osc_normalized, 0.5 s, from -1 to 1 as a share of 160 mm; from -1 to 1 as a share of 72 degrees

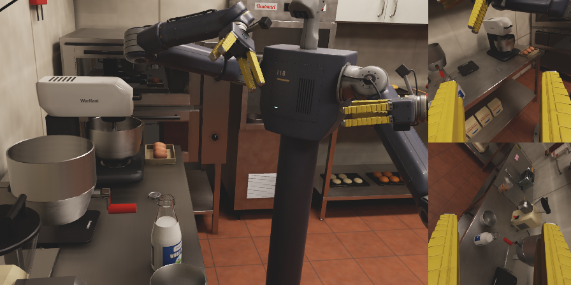R 554 28 455, 73 49 -48, 68 -43 60, 110. L 409 267 366, 11 -97 -22, -99 -9 -9, 110. Camera 1408 526 620, -79 -52 -33, -56 83 4

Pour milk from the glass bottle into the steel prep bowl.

[0.463, 0.440, -0.266, -0.109, -0.150, 0.218, -1.00, 0.000, 0.000, 0.000, 0.000, 0.000, 0.000, -1.00]
